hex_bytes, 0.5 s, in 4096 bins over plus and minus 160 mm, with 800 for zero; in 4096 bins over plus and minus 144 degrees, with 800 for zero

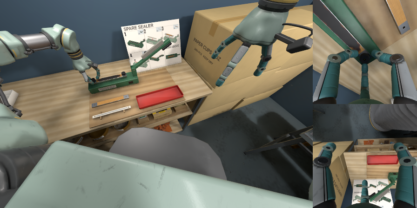R 240 214 284, 0 100 0, -98 0 21, 142, tips 0 -82 147, 71 41 147, -71 41 147. L -395 447 490, 0 100 0, 18 0 -98, 37, tips 0 27 147, 23 -13 146, -23 -13 146. Base. Camera 543, 0 83 56, 100 0 0

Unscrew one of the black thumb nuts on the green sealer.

8008057FF800800800000800800800800800800800800800800800800800800800CC08007C28057CD81C7FF82A81D7FF800800800
